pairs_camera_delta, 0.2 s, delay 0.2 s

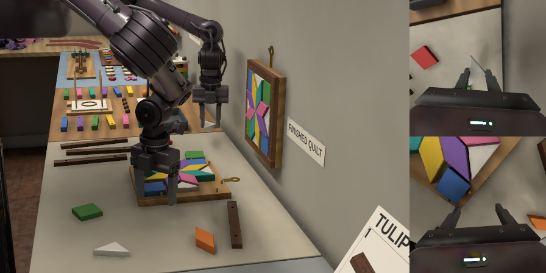R -115 139 1332, -1 95 32, 85 17 -49, 83. L 18 -40 1769, -1 95 32, 100 2 -4, 37. Base. Camera 600, 1 -95 -32

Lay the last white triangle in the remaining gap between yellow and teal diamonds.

R: position x=+8 y=-2 z=+14 | L: position x=-24 y=+15 z=-45 rotation rx=-0.1 ry=+15.3 rz=+5.1 grip=-5 | base forward=+0 left=+0 turn_left=+0.0
